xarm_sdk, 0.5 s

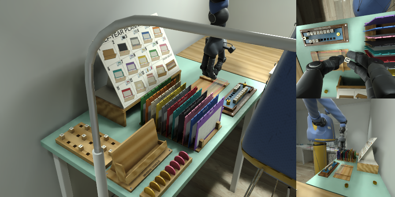R 528 -312 185, 2 -10 -99, 9 99 -10, 5, tips 0 -14 176, 15 12 177, -15 15 178. Base. Camera -74 765 856, 56 -61 -56, -74 -67 0
arm.set_servo_cartesian([528.1, -311.9, 185.1, -174.3, 1.4, 175.2])
arm.set_gripper_position(30)
arm.move_thumb(0.0, -14.1, 176.0)
arm.move_index(15.2, 12.3, 177.2)
arm.move_middle(-15.2, 15.0, 177.9)
base.move(0.0, 0.0, 0.0)

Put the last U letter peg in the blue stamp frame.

arm.set_servo_cartesian([498.1, -430.3, 112.9, -172.4, 1.5, 132.3])
arm.set_gripper_position(0)
arm.move_thumb(0.0, -10.9, 174.8)
arm.move_index(15.2, 11.2, 176.8)
arm.move_middle(-15.2, 10.4, 176.1)
